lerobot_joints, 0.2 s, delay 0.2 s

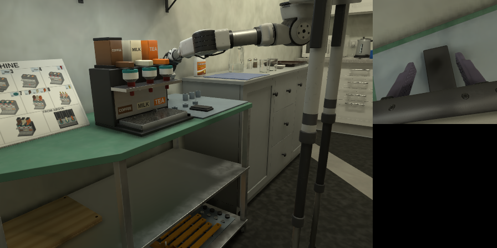R joints -51 86 100 85 117 46 -39, 944 61 878, 63 -9 -77, -13 -99 1, 70. Torso joints 665. Base. Camera -131 1164 1103, 60 -75 -27, -79 -62 -3
{"j1.pos": -51.0, "j2.pos": 85.9, "j3.pos": 99.7, "j4.pos": 85.4, "j5.pos": 116.9, "j6.pos": 45.8, "j7.pos": -38.8, "grip.pos": 64, "t1.pos": 665.1, "forward.pos": 0.0, "left.pos": 0.0, "turn_left.pos": 0.0}

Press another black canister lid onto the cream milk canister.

{"j1.pos": -50.3, "j2.pos": 82.7, "j3.pos": 101.5, "j4.pos": 83.8, "j5.pos": 120.8, "j6.pos": 44.0, "j7.pos": -40.5, "grip.pos": 64, "t1.pos": 665.1, "forward.pos": -0.1, "left.pos": 0.0, "turn_left.pos": 0.0}
